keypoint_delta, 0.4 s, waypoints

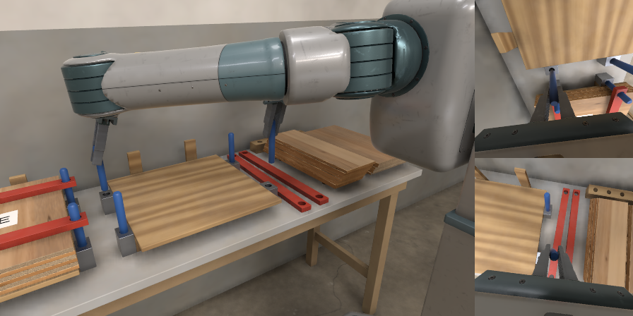R 94 319 949, -15 95 28, 86 -1 51, 19. L -406 354 848, -27 95 -16, 51 0 -86, 19. Base. Camera 524, -1 39 92, 100 2 0

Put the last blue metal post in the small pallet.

R487534442516499507483500488 L500500500491499517510499483 B500500500
